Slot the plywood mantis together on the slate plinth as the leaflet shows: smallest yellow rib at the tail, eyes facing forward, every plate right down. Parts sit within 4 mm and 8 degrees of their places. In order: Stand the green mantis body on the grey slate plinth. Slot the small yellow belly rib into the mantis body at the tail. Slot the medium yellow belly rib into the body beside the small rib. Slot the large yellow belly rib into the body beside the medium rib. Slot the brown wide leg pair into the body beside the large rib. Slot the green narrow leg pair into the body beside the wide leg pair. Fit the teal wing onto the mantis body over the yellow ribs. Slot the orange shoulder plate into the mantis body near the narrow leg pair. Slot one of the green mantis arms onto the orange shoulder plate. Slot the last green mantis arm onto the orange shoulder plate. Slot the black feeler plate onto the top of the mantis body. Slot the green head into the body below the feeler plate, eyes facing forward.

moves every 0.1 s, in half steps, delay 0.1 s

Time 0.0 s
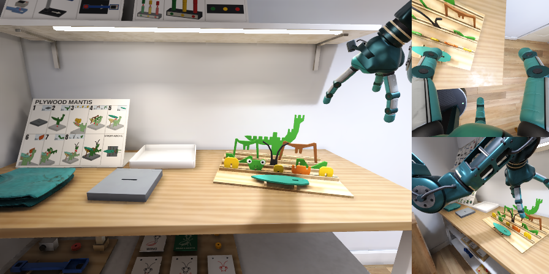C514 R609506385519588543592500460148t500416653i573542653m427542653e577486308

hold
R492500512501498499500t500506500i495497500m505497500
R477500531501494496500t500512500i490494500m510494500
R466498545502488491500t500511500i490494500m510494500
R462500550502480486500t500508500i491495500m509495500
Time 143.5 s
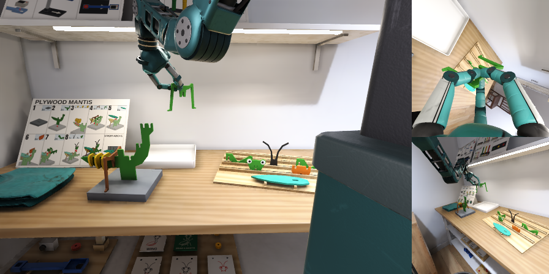C514 R474497427546570554580441508002t500493650i506503650m488507652e501474353

R434492436497464497500
R434496433497462497500
R438504432497462497500
R442512430497462497500
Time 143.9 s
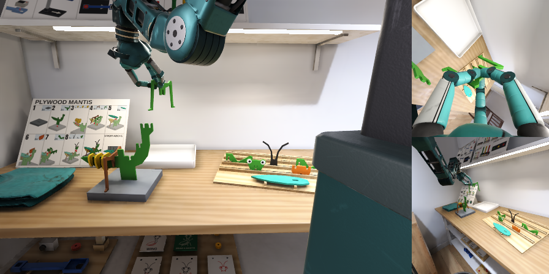C514 R459495414531570564574440530002t500493650i506503650m488507652e497476346

R445526430497464497500
R449540431499464499500
R455562437499468499500
R462580444499472499500
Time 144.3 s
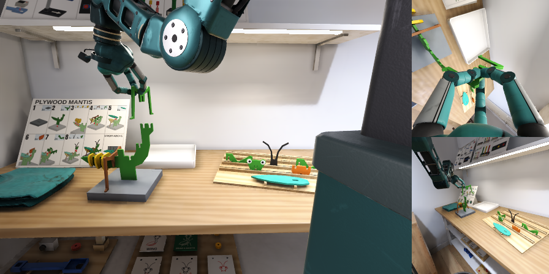C514 R448502400515571569562439549002t500493650i506503650m488507652e497480337

R470594456499478499500
R479600467500484500500
R489602476500488500500
R496598483500492500500
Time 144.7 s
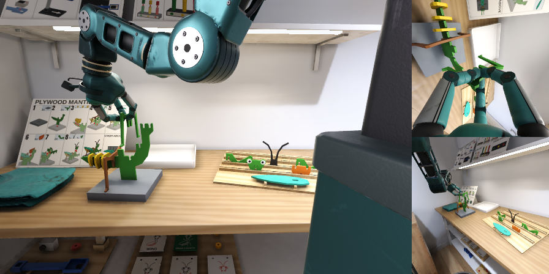C514 R441521392506571570554438557002t500493650i506503650m488507652e502485330

R502582489
R504564493
R504546496499498501500
R504532498
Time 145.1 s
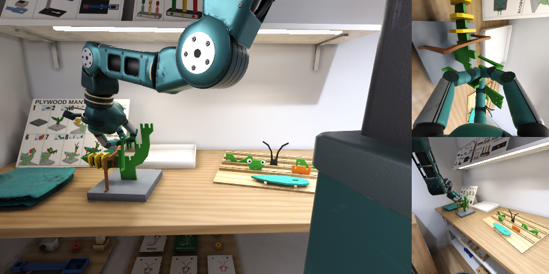C514 R442537389505571571552438558002t500493650i506503650m488507652e506487327

R503516500
hold
hold
R499502499501500499500
R497502500500500497500
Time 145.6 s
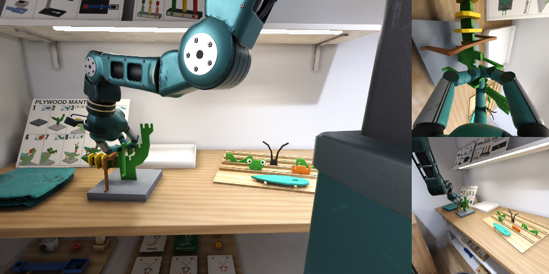C514 R442540389504571570552439559002t500493650i506503650m488507652e506488327

R494502500501500496500
R494502500501500496500
R493502499500502494500
R494502500
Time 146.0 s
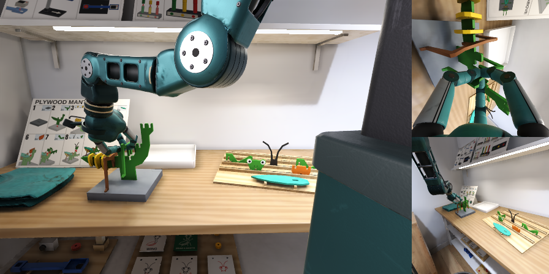C514 R441541389506570571551437559002t500493650i506503650m488507652e505487327

R497508500500500497500
R500516500
R500518500
R501516501
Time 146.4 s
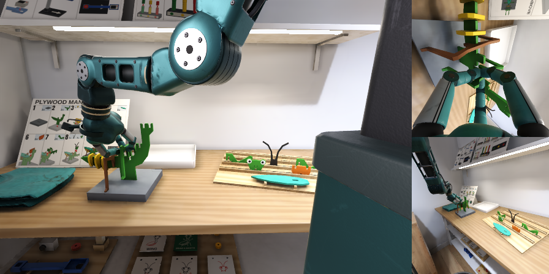C514 R440543389508570571549436558002t500493650i506503650m488507652e503486328

R503514500
R501512499
R500510500
R500508500
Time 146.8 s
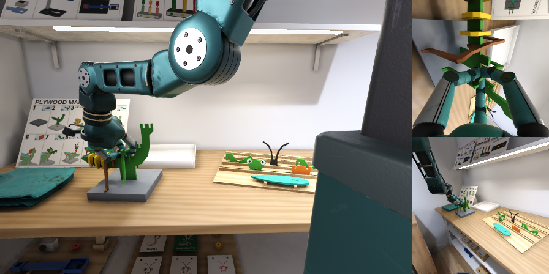C514 R441546389508570571550436558002t500493650i506503650m488507652e503486328

R500508500
R500510500
R500510500
R501508501
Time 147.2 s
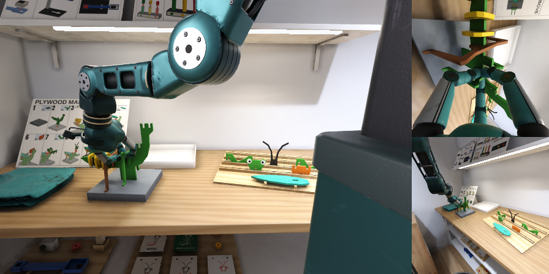C514 R441548389508570571550436558002t500493650i506503650m488507652e502486328

R501508501
R500508500
R500506500500502500500
hold
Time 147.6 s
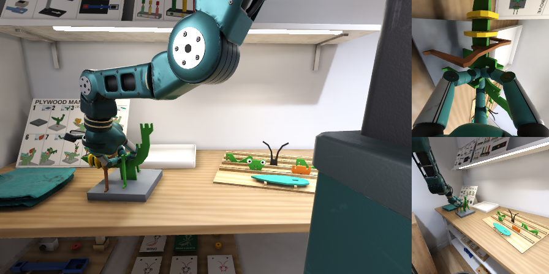C514 R441549389508570571550436558002t500493650i506503650m488507652e502486328

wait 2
Rt500510494i485492489m519489487
Rt500502498i494497496m511494494
Rt500493502i505503501m501499499
Rt500490502i509505502m497502500
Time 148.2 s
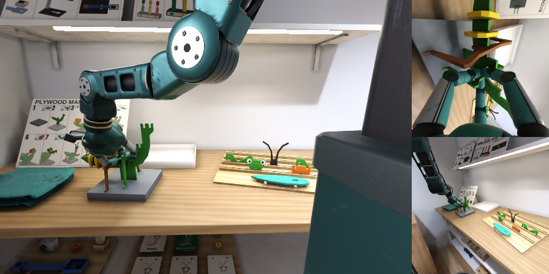C514 R441550389508570571550436558003t500492650i506504650m488507652e502485328

Rt500491502i510506502
R500500500i508505502
Ri503502501
Ri500500501
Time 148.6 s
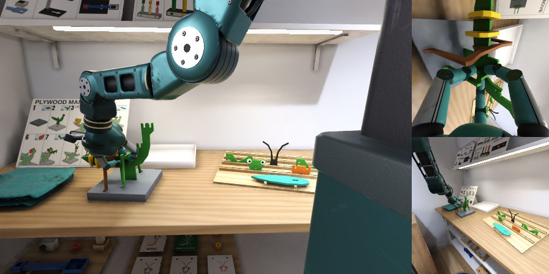C514 R441550389508570571550436558019t500482652i516509652m485509652e502485328

R501498496i499499500
R501492490t500501500
R501486482
R500480473
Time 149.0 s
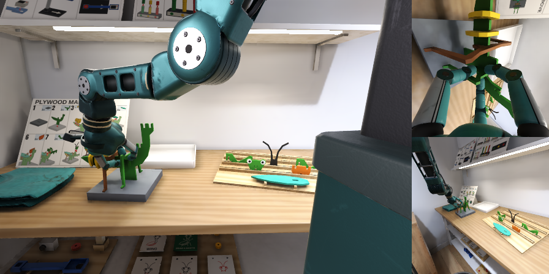C514 R441549388508570571550436558019t500483652i516509653m485509652e502486328

R504474466t500494500i505503500m495503500
R511470459499502499500t500488500i510506500m490506500
R528472463497504497500t500484500i514508500m486508500
R550478478494508495500t500483500i515509500m485509500
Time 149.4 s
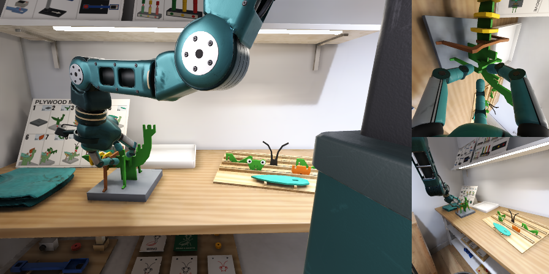C514 R442543381509571570550436558034t500474652i522513653m478512652e506488324

R576490494490512493500t500483500i516509500m484509500
R598498509488516492500t500483500i515509500m485509500
R614504512486518492500
R617508512486518492500
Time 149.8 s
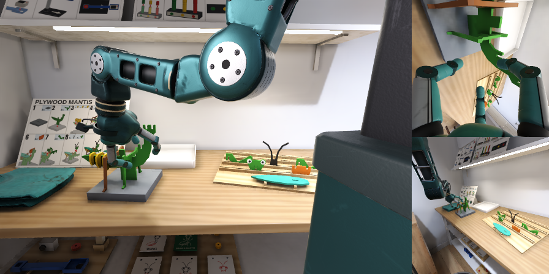C514 R459542380518575564553438558077t500452653i540523653m460523652e514491321

R615508508486516492500
R616510504484516494500
R616510501483518495500
R615510497480518495500
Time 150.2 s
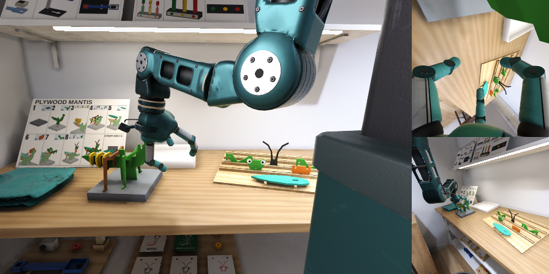C514 R484544380527581552557443559084t500449652i543525653m457525652e526494318

R616512495479520497500
R614514494479520499500
R615520500476522502500
R612524508472524507500
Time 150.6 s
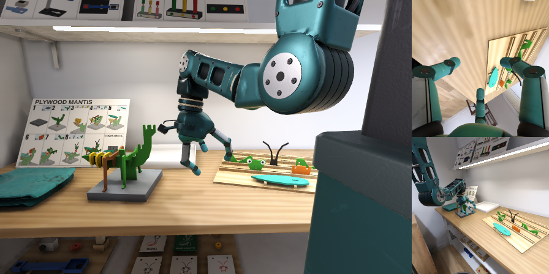C514 R508546378534588534565452559084t500449652i544525653m457525652e534495314

R609530524474524511500
R604534541477524517500
R603536551480524519500
R601532558482526522500
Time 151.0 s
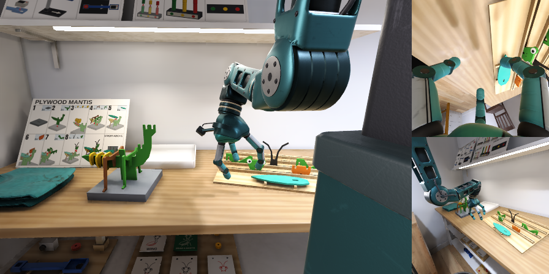C514 R530553383528595512579470554084t500449652i544525653m457525652e535495319

R607526555488526525500
R611522548493524526500
R606520535495522523500
R597520524498520520500
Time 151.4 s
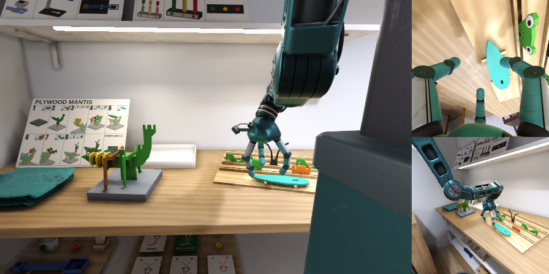C514 R552559393511599500591490541084t500449652i544525653m457525652e543491335

R576522515501516517500
R551526506502512510500
R527522503502508504500
R511510500
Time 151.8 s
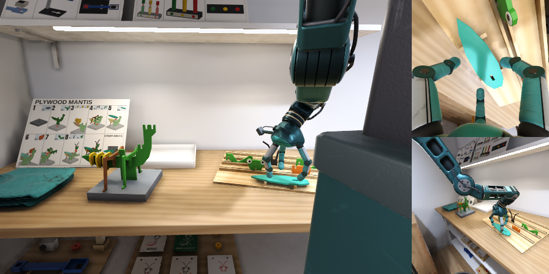C514 R565564396500600500595500531084t500449652i544525653m457525652e554486345

hold
hold
hold
R496504502500498500500
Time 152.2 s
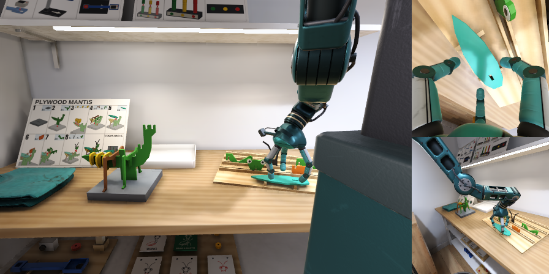C514 R566564396500600500595500530084t500449652i544525653m457525652e555485345

R494506503
R494512503
R499516501
R499520499
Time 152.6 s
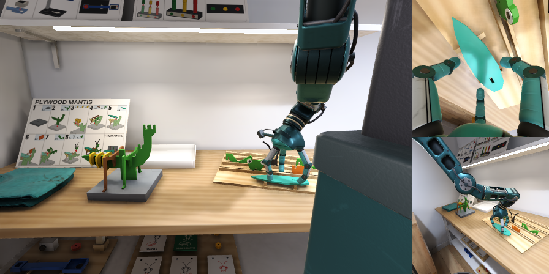C514 R565566396500600500595500531084t500449652i544525653m457525652e555485346

R500520500
R500516500
R500510500
hold
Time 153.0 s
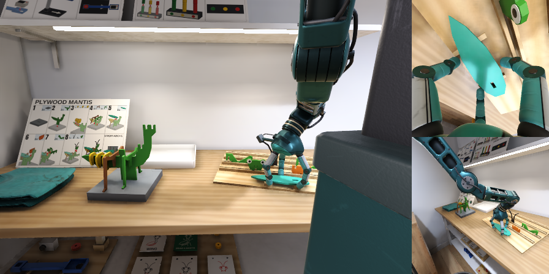C514 R565570396500600500595500531084t500449652i544525653m456525652e556484348

R500502500
hold
Rt500506500i495497500
Rt500511500i490494500
Rt500512500i490494500
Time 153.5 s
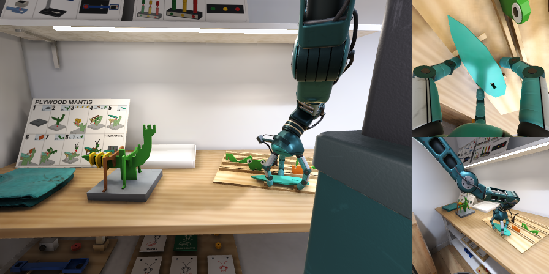C514 R565570396500600500595500531081t500452653i541524653m456526652e556484348

Rt500500499i499499500m503498500
Rt500504498i492495497m513492498
Rt500511497i482490494m522488496
Rt500515496i478488493m525486494
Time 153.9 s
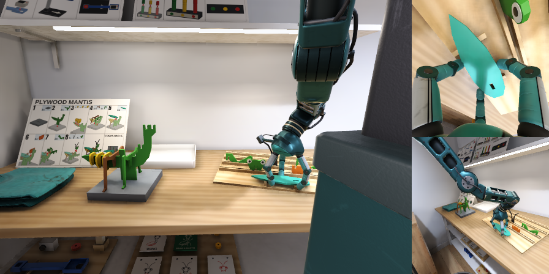C514 R566570396500600500595500531072t500458652i537521652m458524652e556484348

Rt500513497i478488493m521488495
R499496501i476487493m516491496
R499488501t500509498i477487493m513494497
R497480500m513494497
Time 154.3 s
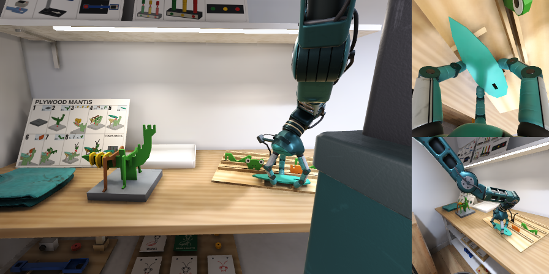C514 R566570396500600500595500531065t500463651i539523652m466520651e556484348

R499470499m513495497
R496462499500500497500i477486493m513495497
R486454501501498496500i477486493m513496497
R468450508502496491500i478486493m513496497
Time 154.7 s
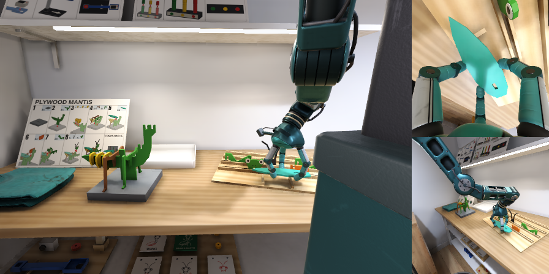C514 R565563396501600500595499531065t500463651i539523652m466520651e554486345

R449450523504496487500i478485493m514496497
R431452534506496484500i477485493m514497497
R415450536508494483500i477485493m514497497
R404450531509492484500i478485493m514498497
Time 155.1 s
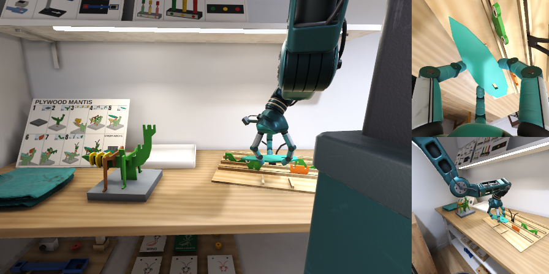C514 R554553401510599504593489534065t500463651i539523652m466520651e547488342

R399450524508492486500t501508498i478484493m514498497
R397452517508492488500t501508498i478484493m514498497
R396454510508492491500t501508498i478484493m514499497
R394456509508494494500t501508498i478484493m514499497
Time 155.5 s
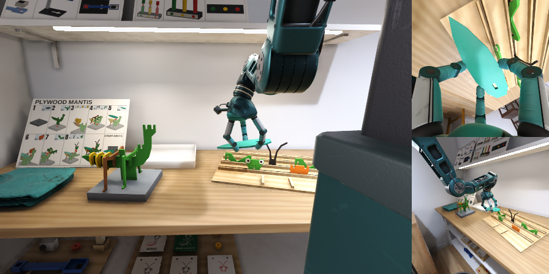C514 R533542406521597511590477538065t500463651i539523652m466520651e538489341

R394458509510494495500t501508498i478484493m514500497
R394458511511496497500t501508498i478484492m513500497
R393460510511496500500t501508498i478483492m513500497
R391460509510496501500t501508498i478483492m513501497
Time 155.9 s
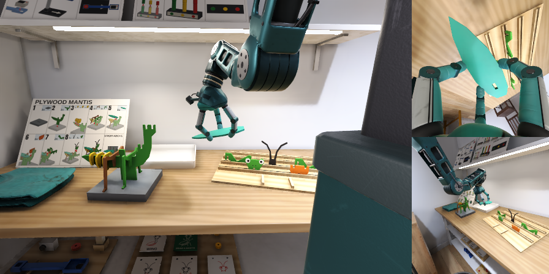C514 R511533409524595518587471539065t500463651i539523652m466520651e530488342

R393464504509496502500t501508498i478483493m513501498
R392464502510496504500t501508498i479483493m513501498
R391466497509496505500t501508499i479483493m514502498
R391466492509496505500t501508498i478482492m514502497
